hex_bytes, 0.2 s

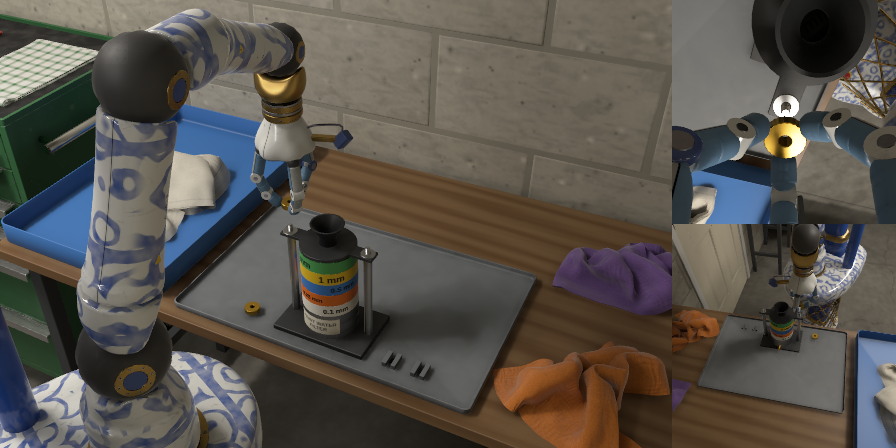R -93 672 1010, 0 100 0, -64 0 -76, 22, tips 0 -19 146, 18 10 146, -16 9 146. Base. Camera 912, -2 58 81, 100 3 0

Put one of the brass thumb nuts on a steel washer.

7F781688C800800800F1B800800800800800800800800800800800800
